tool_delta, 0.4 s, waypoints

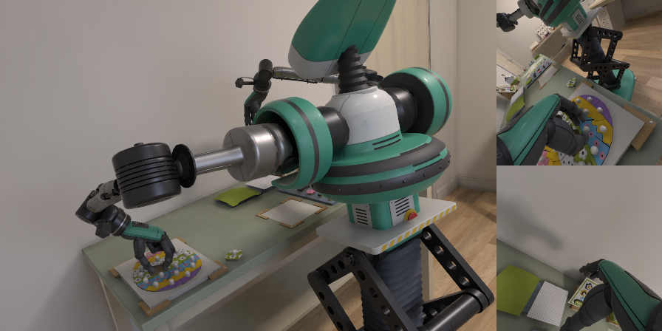R -11 231 1334, 0 100 0, -51 0 86, 96, tips 15 -12 123, 21 106 124, 4 106 125, -13 107 122, -28 104 102. L -311 456 776, 1 100 -1, -93 0 -36, 17, tips 16 -31 124, 23 -62 125, 6 -63 125, -10 -40 66, -21 -39 60. Base. Camera 1354, -5 28 96, 99 17 0

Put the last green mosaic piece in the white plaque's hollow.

R499500500 L500500518500499501499t500501500i500500500m500500500l500500500 B500500500
